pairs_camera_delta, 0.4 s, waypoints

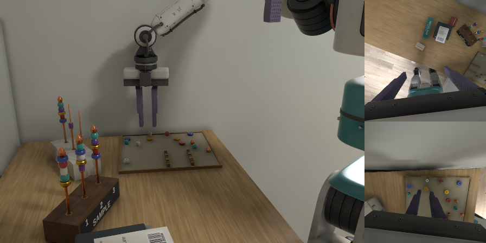R -105 2 1083, 0 95 32, 100 -1 1, 28. L 162 -123 404, 0 95 32, -66 -24 71, 128. Base. Camera 416, 0 -95 -32

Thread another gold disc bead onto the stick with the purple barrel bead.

R: position x=+3 y=+43 z=+19 rotation rx=+0.1 ry=+0.0 rz=-0.1 | L: position x=+0 y=+0 z=+0 | base forward=+0 left=+0 turn_left=+0.0
